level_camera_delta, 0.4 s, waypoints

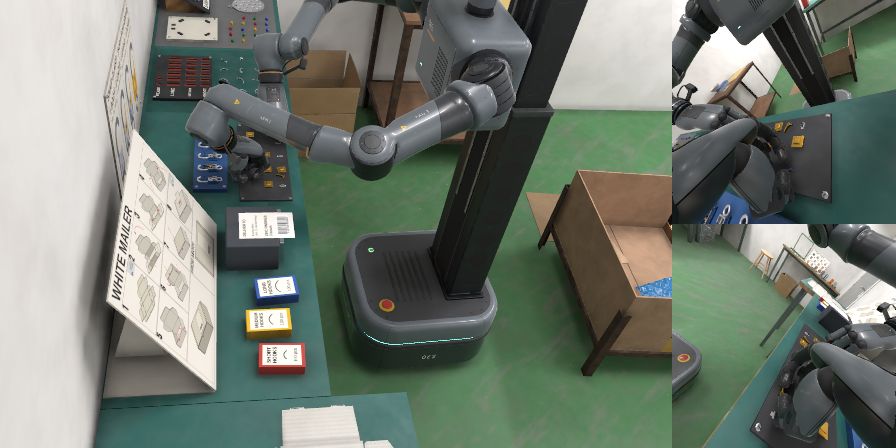R -43 1033 1385, 0 100 1, 18 1 -98, 0, tips 17 35 108, 25 58 109, 6 44 75, -13 40 66. L -102 1023 1190, 0 100 -2, -69 -2 -72, 0, tips 17 -35 107, 25 -58 109, 6 -44 75, -13 -40 67. Camera 1040, 7 69 72, 99 -11 0

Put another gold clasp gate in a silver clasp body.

R500496500t501506497i500496498m500500495r500500495 Lt500500499i500500500m500499499r500500500
